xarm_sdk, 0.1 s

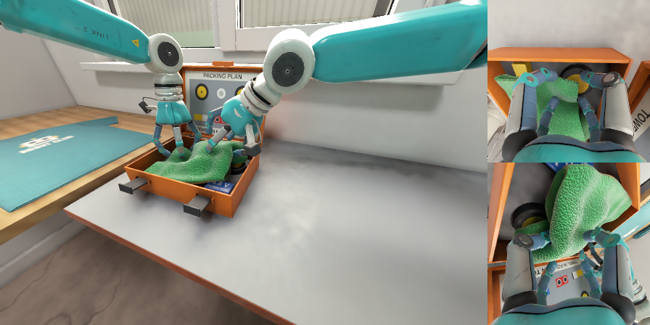R 514 54 92, 33 55 -77, 39 66 64, 60, tips 0 -37 123, 37 0 123, 0 37 123, -37 0 123. L 553 172 51, -9 0 -100, 91 41 -8, 50, tips 0 32 123, 31 0 123, 0 -31 123, -31 0 123. Base. Head 0 33. Camera 167 0 262, 84 0 -55, 0 -100 0
right.set_servo_cartesian([514.4, 53.9, 92.0, 140.0, 0.1, 149.4])
right.set_gripper_position(405)
right.move_thumb(0.0, -36.6, 123.3)
right.move_index(36.7, 0.0, 123.0)
right.move_middle(0.0, 37.0, 123.2)
right.move_ring(-36.9, 0.0, 123.3)
left.set_servo_cartesian([552.8, 171.9, 50.7, -175.3, -2.0, 114.2])
left.set_gripper_position(335)
left.move_thumb(0.0, 31.6, 123.1)
left.move_index(31.5, 0.0, 123.1)
left.move_middle(0.0, -31.5, 123.1)
left.move_ring(-31.3, 0.0, 123.1)
base.move(0.0, 0.0, 0.0)
head.move(0.1, 33.0)

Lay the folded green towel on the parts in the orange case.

right.set_servo_cartesian([513.4, 51.8, 90.4, 140.0, 0.2, 149.4])
right.set_gripper_position(345)
right.move_thumb(0.0, -31.6, 123.3)
right.move_index(31.7, 0.0, 123.0)
right.move_middle(0.0, 32.0, 123.2)
right.move_ring(-31.9, 0.0, 123.3)
left.set_servo_cartesian([552.8, 171.9, 50.7, -175.3, -1.9, 114.1])
left.set_gripper_position(324)
left.move_thumb(0.0, 29.7, 123.1)
left.move_index(29.5, 0.0, 123.1)
left.move_middle(0.0, -29.6, 123.0)
left.move_ring(-29.4, 0.0, 123.1)
head.move(0.2, 33.0)
